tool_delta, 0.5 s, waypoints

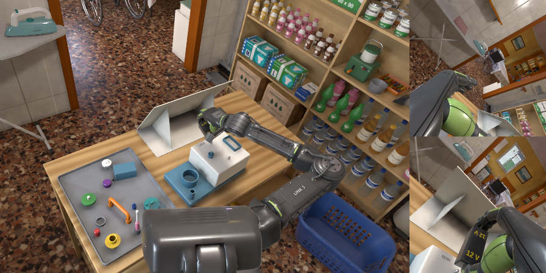R 132 810 843, -4 95 32, -59 -28 76, 65, tips 15 7 125, 23 87 126, 6 87 125, -11 42 56, -22 42 51. L -388 628 351, 60 0 80, 78 -25 -58, 96, tips 15 12 123, 21 -106 124, 4 -106 125, -13 -107 122, -28 -104 102. Base. Camera 1060, 11 71 70, 99 -15 0

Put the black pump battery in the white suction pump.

R383445534531539495485t501522498i499489500m500489498r500500500l501499500 L500500501500500500500 B500500500
